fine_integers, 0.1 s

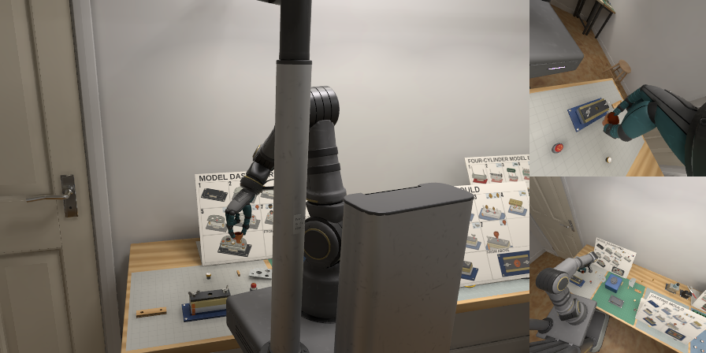R 348 88 1016, 1 -1 -100, -25 97 -1, 11, tips 13 23 104, 13 56 105, 5 37 53. Base. Camera -630 468 1472, 87 -41 -27, -42 -91 1
34849,8789,101639,-3909,31116,-136,1107,1302,2277,10421,1262,5566,10489,547,3721,5314,0,0,0

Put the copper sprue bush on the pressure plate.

32886,15526,100212,-7413,30502,-17,0,1376,3277,10162,1416,4528,10211,549,3729,5314,6,1,0
